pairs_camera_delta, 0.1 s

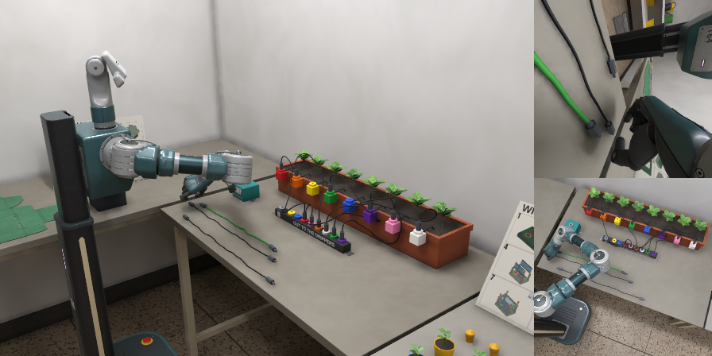R -303 80 2099, -37 52 77, -80 25 -55, 17, tips 17 25 106, 17 69 108, 7 43 74, -10 40 66, -22 39 59. Base. Camera 836, -4 -93 -35

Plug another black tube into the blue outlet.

position x=-1 y=+16 z=+6 rotation rx=+0.5 ry=+1.5 rz=+0.3 grip=+1 thumb thumb_x=-1 thumb_y=-1 thumb_z=+1 index index_x=-1 index_y=+0 index_z=+0 middle middle_x=+0 middle_y=+0 middle_z=+0 ring ring_x=+0 ring_y=+0 ring_z=-1 little little_x=+0 little_y=+0 little_z=+0 | base forward=+0 left=+0 turn_left=+0.0
